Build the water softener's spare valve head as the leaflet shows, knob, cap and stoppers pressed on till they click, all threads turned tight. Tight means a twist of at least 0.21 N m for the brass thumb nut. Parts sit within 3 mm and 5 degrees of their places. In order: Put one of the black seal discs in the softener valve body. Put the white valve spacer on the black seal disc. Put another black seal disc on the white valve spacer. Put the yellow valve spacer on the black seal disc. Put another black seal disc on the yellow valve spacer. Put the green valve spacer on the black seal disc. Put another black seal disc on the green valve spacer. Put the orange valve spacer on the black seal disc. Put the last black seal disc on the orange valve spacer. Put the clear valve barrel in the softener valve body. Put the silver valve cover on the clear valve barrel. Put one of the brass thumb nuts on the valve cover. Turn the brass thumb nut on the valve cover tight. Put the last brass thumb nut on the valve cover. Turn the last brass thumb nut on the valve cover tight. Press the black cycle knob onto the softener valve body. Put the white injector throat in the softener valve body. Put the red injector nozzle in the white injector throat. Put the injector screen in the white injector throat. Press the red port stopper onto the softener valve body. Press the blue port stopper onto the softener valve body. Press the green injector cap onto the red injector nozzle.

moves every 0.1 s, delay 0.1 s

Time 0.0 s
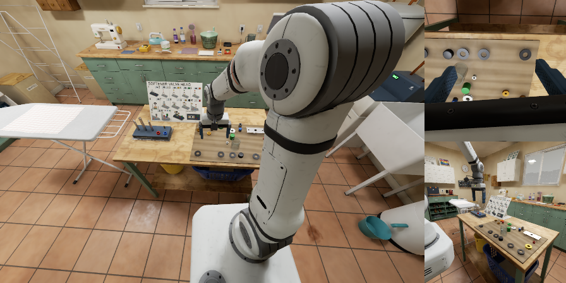C551 R501630361500600499400500496110e526517291

hold
B500500502
B500500508
B500500518
B500500530
R499500499 B500500542
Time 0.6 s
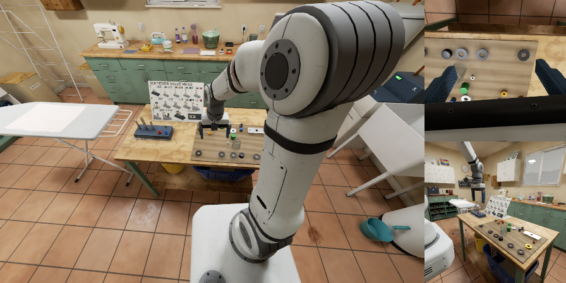C551 R501630361500600499400500496110e526517291

B501501553
R499500500 B501501565
B501501575
B501502585
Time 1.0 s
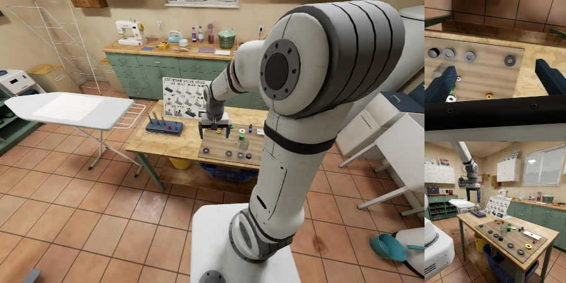C551 R501630361500600499400500496110e527517291

R499500500 B502503593
B501503599
B501504607
B501506609
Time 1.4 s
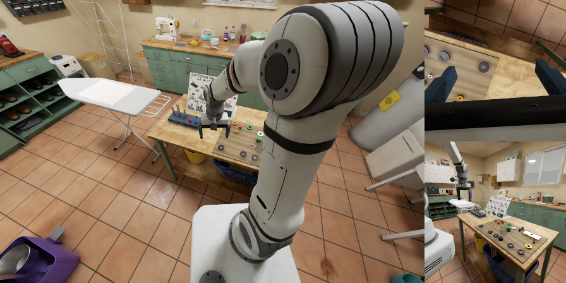C551 R500630361500600499400500496110e527517291

R500500500500499500500 B501508611
R498501501 B500507613
B499508615
B502512611
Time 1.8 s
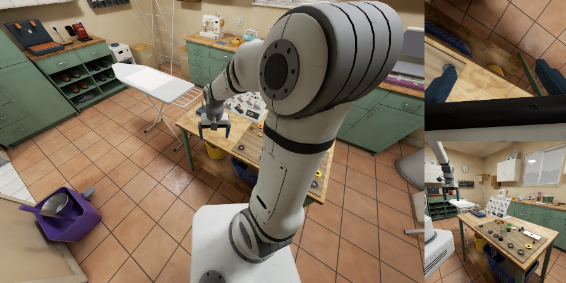C551 R500630361500600499400500495110e527517291

R498501502 B503514608
B502510604
B502510605
B506516591
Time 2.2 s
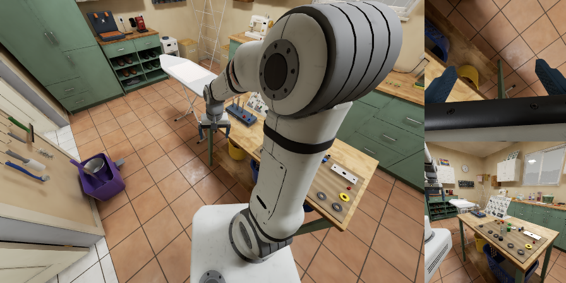C551 R500630361500600499400500495110e526518291

B505516575
B500510562
R509496494501501501500 B501512563
B501516553
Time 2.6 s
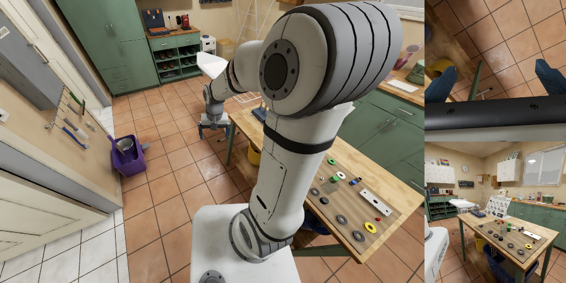C550 R500629362499600500400499495110e525518292

B498514548
B497513544
B498515535
R497501503 B497516527
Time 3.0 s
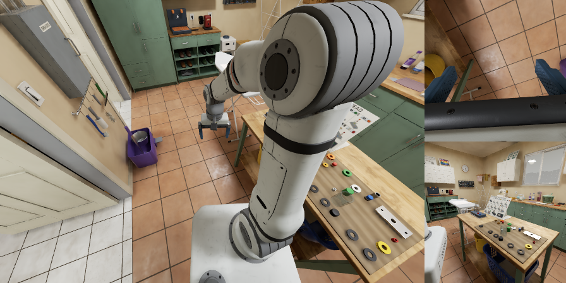C550 R500629362499600500400499496110e525518292

B497515519
B499516512
R502500500 B505517504
R499502502 B512516499
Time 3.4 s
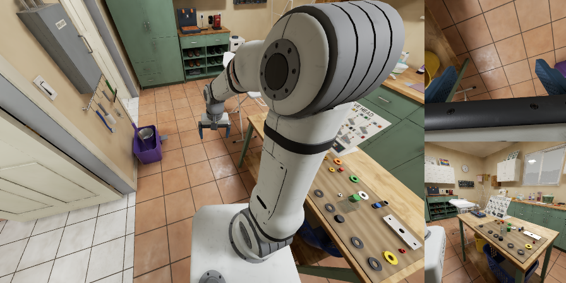C551 R500630362500600500400500496110e526517291

B520515489
B527514484
B533514483
B538513482
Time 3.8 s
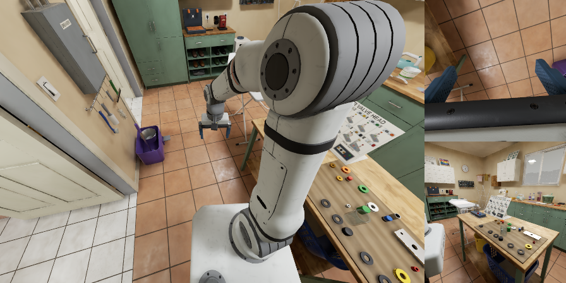C551 R501630362500600500400500496110e526517289

B542512481
B544512481
B546511481
B546510481
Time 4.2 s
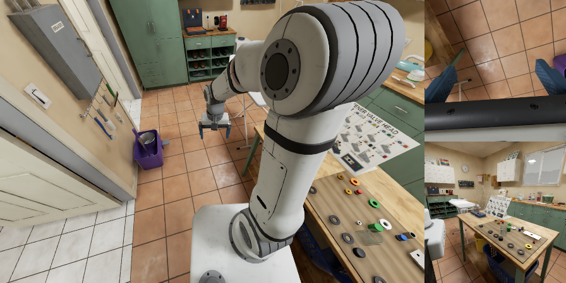C551 R501630361500600499400500496110e526517291

B545510481
B542509481
B538508481
B532508480
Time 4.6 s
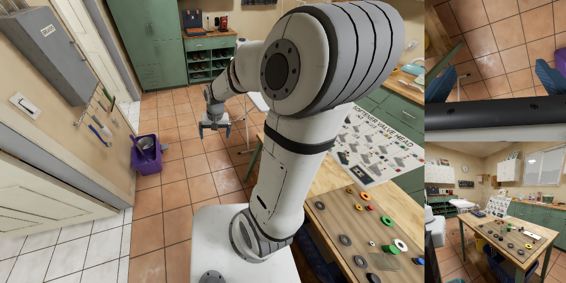C551 R501630361500600499400500496110e526517288

B526508480
R500499499 B519507480
B511507480
hold
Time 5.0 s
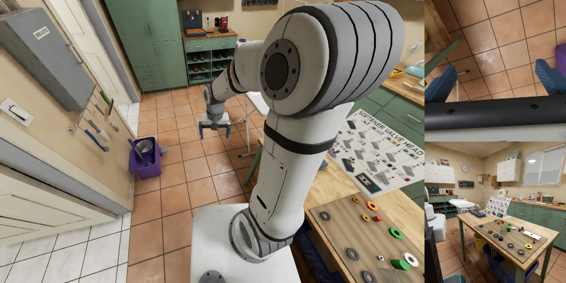C551 R501630361500600499400500496110e526517289

B500507480
B500506478
B502506470
R501500501 B503506461
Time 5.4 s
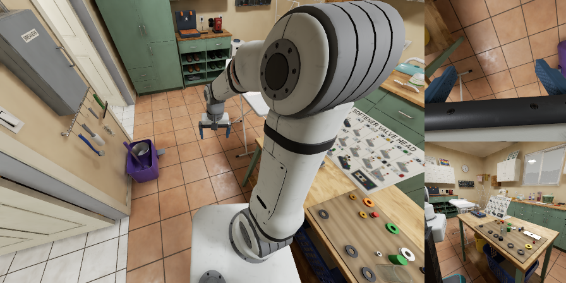C551 R501630361500600499400500496110e526517290

B505505449
R501500500 B507505438
B508504426
B509504416
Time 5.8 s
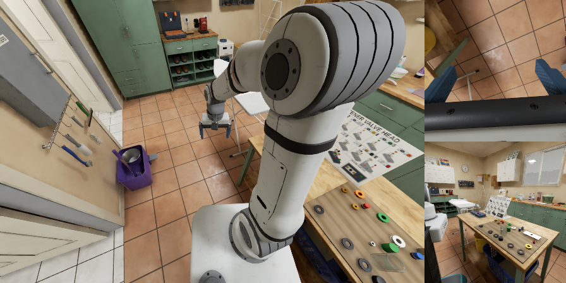C551 R501630362500600499400500496110e526517290

R500500500 B510503407
R501500500 B511502398
R501500501500501500500 B512501390
B514500381
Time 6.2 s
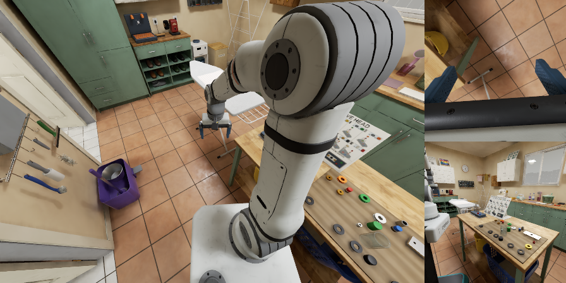C551 R501630362500600499400500496110e525517290

R501500501 B515498377
B514499373
B515497369
B517493373
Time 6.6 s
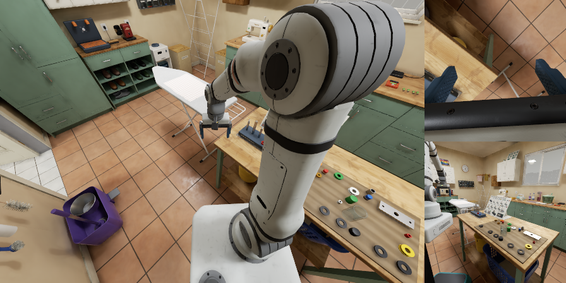C551 R502630362500600499400500497110e526517290

B516493377
R501501501 B512496381
B515490392
B518484413
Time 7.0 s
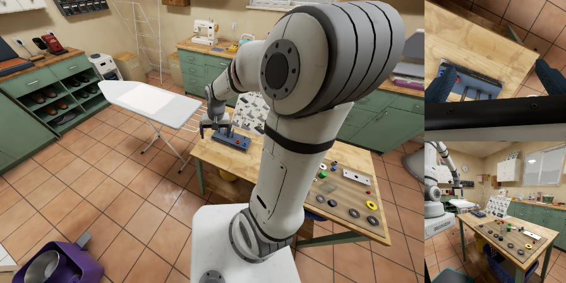C550 R502629362500600500400500497110e527517291

B513490425
B510490429
R495498495 B510483448
B507482454
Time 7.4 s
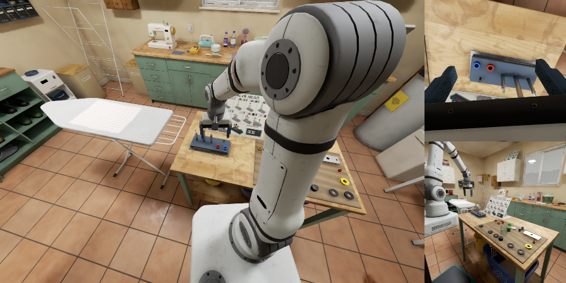C550 R502629362500600500400500497110e527517291

B504484453
R495498495 B504481460
R501500500500499500500 B502479470
B499479474
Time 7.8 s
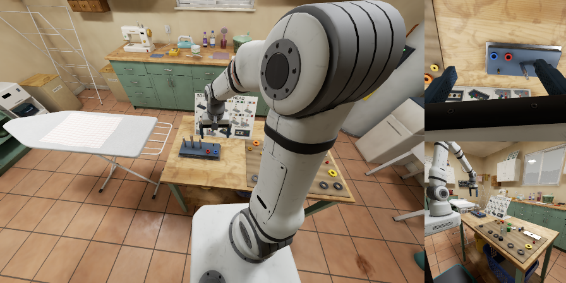C551 R501630362500600499400500497110e526517290

B498479478
hold
hold
hold
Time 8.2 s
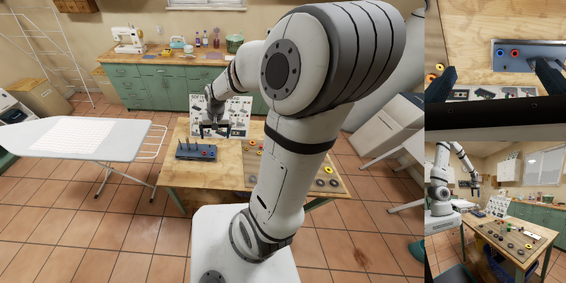C551 R501630361500600499400500496110e526517290

R498499499
hold
hold
hold
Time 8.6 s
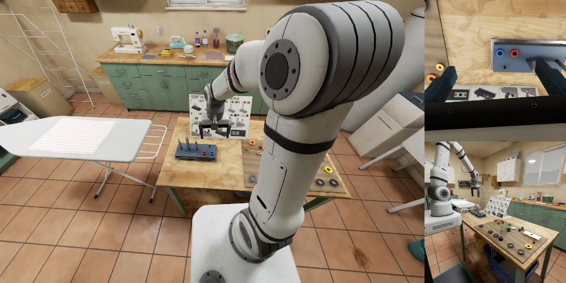C551 R501630361500600499400500496110e526517290

hold
hold
hold
B500500500
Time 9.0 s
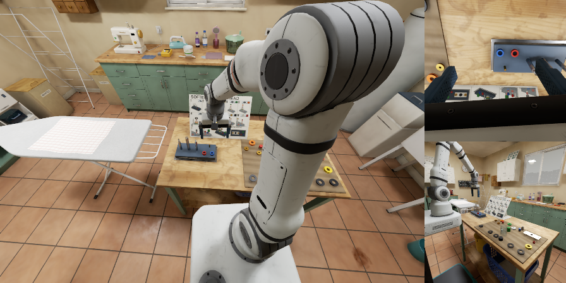C551 R501630362500600499400500496110e526517291

hold
hold
R500499499e501504497
Re502506495
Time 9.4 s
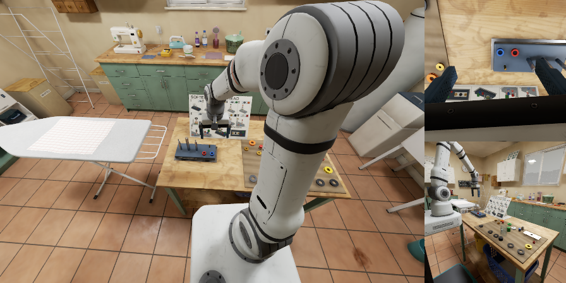C551 R501630362500600499400500496110e526517291

Re502508495
Re502508495
Re502510494
R500499500e502511494
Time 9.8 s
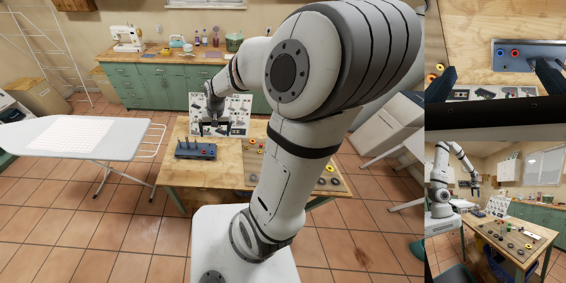C551 R501625362500600499400500496110e527516289

Re502512493
Re503513493
Re503515492
Re503516492
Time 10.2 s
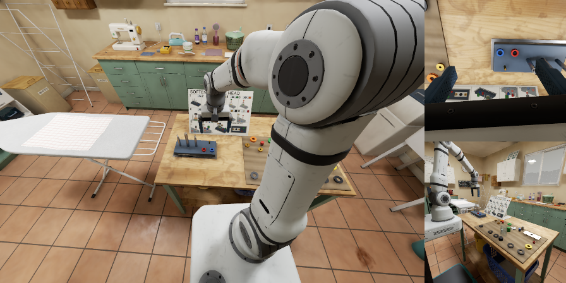C551 R501619362500600499400500496110e528515286

Re503517492
Re503518492
Re503519492
R500499500e503520492
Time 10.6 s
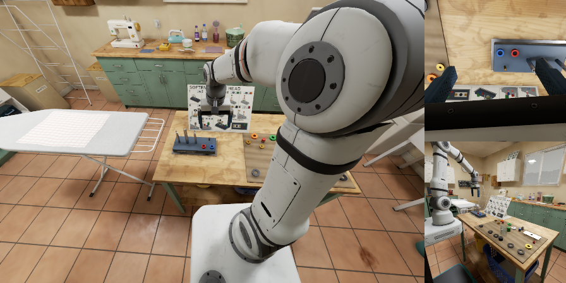C551 R501611362500600500400500496110e529514282

Re503520493
Re502520494
Re502520494
Re502520494
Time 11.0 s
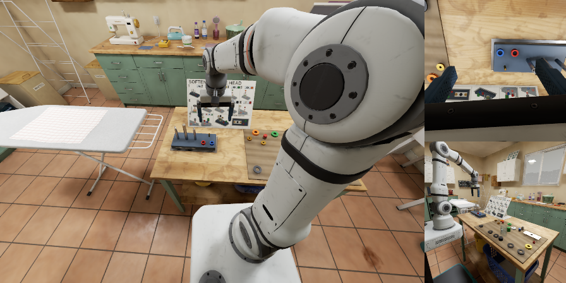C551 R501602362500600499400500496110e530514279

Re502520495
Re501520496
Re501520496
Re501520496
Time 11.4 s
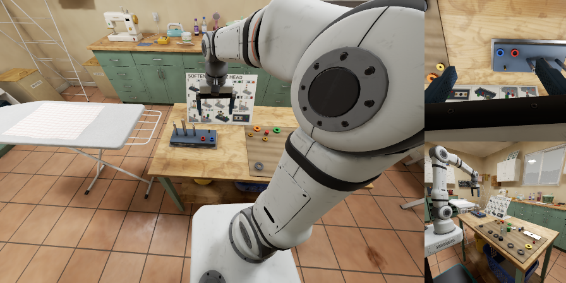C551 R501593362500600499400500496110e531514277

Re501520497
Re501520497
Re501520498
Re501520498
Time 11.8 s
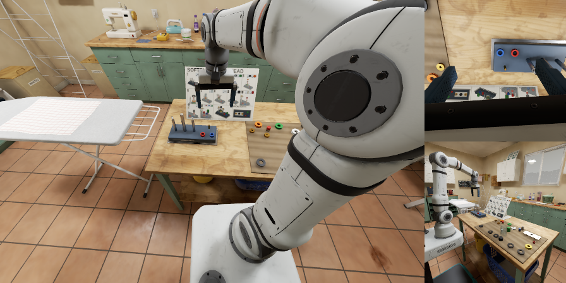C551 R501584362500600499400500496110e531514275

Re500520499
Re500520499
Re500520499
Re500520500
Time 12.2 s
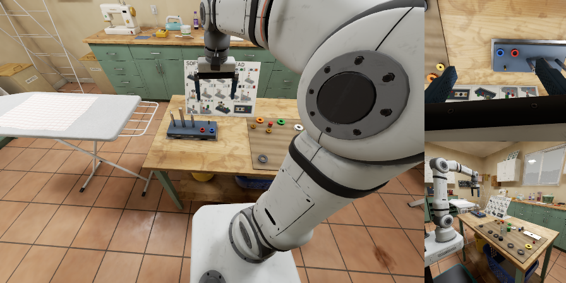C551 R501575362500600499400500496110e532513275

R500501500e500520500
Re500518501
Re500515501
Re500512501
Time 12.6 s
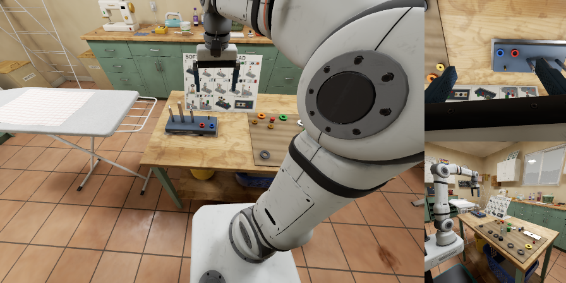C551 R501567362500600499400500496110e532514275

Re500510501
Re500508500
hold
R500501499e500505500
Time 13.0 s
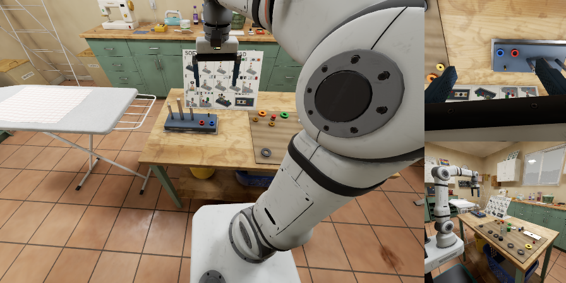C551 R501564362500600499400500496110e532515275

Re500505500
hold
hold
hold
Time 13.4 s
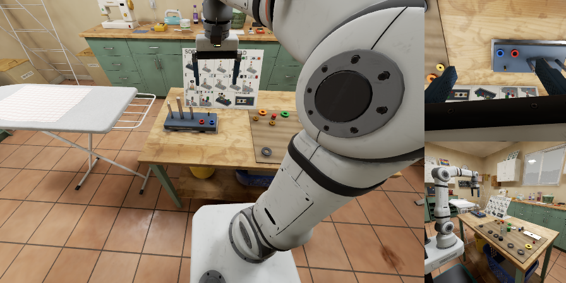C551 R501562362500600499400500496110e532515275

R504504499499497499460
R509507497498492499460
R514511494497488499460
R516514492496485499460
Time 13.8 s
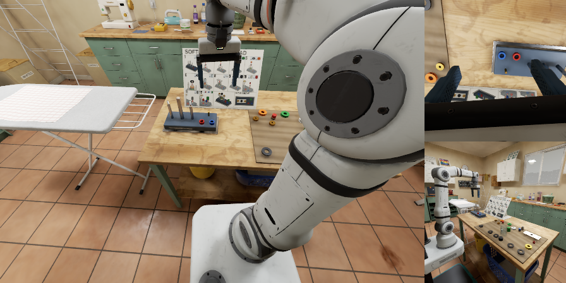C551 R503564361501600497401500488093e532515275

R517515492495483498465
R518515492495482498500
R518514492495482498500
R518514492495482498500
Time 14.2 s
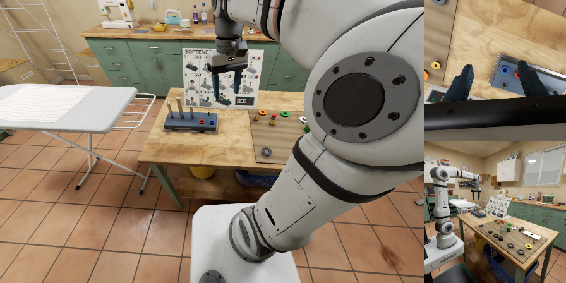C551 R511571357504600491407501463057e533514273

R518515493495482497500
R519515492496482497500
R520515492496482497500
R520516492496483496500
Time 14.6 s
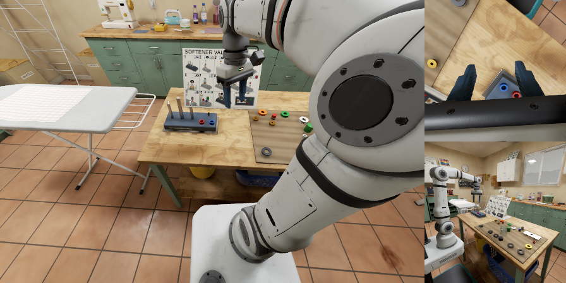C551 R519577354511599487421500439053e533514272

R520517493496483496500
R520516492497482496500
R520515492497482496500
R519514493497482496500
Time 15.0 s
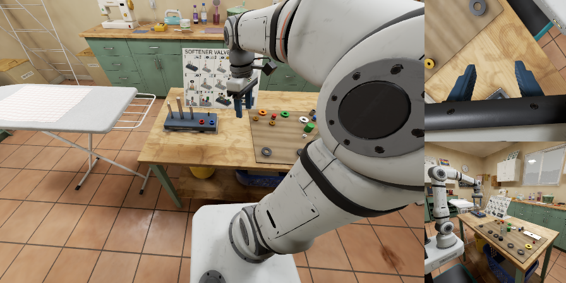C551 R528584350520597485440500420053e534514270

R519515494497483495500
R519515494498483495500
R520516493498482495500
R521516493498482495500
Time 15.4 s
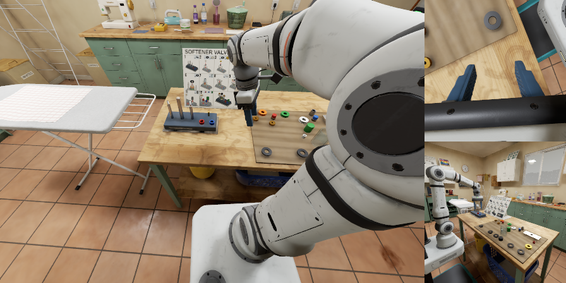C551 R536591348530595488463500407053e534514266

R520516494499482495500
R519514494500482495500
R518513494500482495500
R518513495500483495500
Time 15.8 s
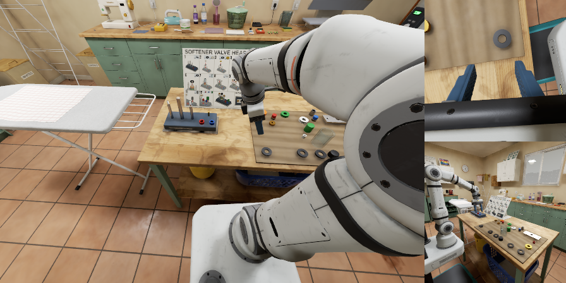C551 R545598345538592496489501401053e535514261

R518514496500483495500
R517514496500482494500
R517513495501482495500
R516513495501484495500
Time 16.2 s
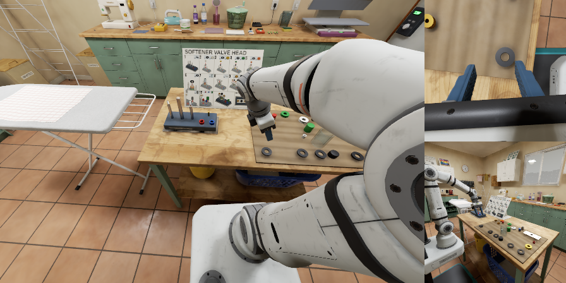C551 R552604343545589507516500401053e536515255

R513510496500488496500
R509507498500491497500
R505503499
hold
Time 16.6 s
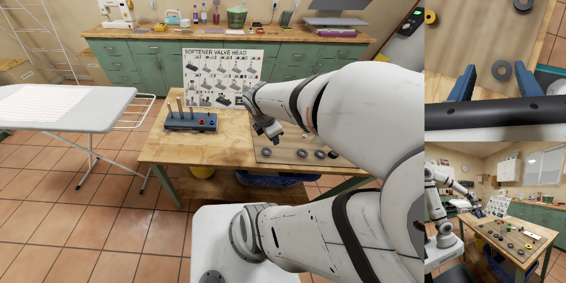C551 R557608342547587516532500405053e535516250

R500500500500500500500
hold
R500502500
R501512499500502500500
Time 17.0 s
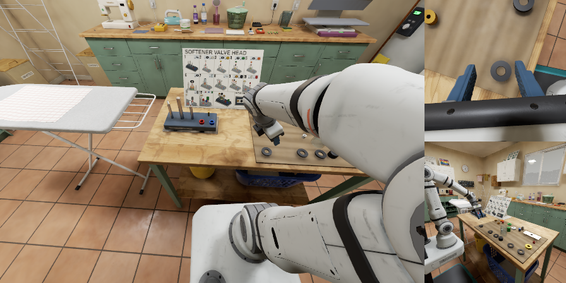C551 R558608342547587516533500405053e535516249

R502524498500504500500
R503533497500506500500
R503538496500507501500
R502534497
